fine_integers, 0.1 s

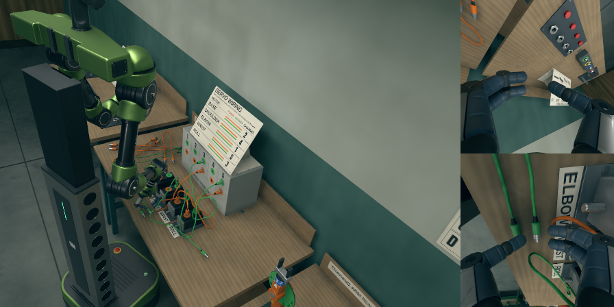R 168 -170 29, 0 -13 -99, 94 -33 4, 30, tips 0 -24 129, 12 23 130, -12 23 130. L 572 421 344, 33 41 -85, -37 88 29, 30, tips 0 24 129, 12 -23 131, -12 -23 131. Base. Camera -696 -1148 1359, 69 43 -59, 59 -80 11
16845,-16959,2946,24781,17596,-1164,3018,0,-2416,12932,1152,2308,13020,-1151,2315,13035,57197,42122,34387,-4271,26505,5185,2964,0,2386,12927,1151,-2259,13053,-1152,-2317,13079,0,0,0

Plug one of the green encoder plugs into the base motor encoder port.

16991,-17006,2680,24773,17602,-1164,3001,0,-2412,12938,1152,2254,13023,-1151,2296,13030,57186,42109,34405,-4271,26509,5185,3003,0,2382,12933,1152,-2285,13065,-1152,-2330,13089,13,-11,3
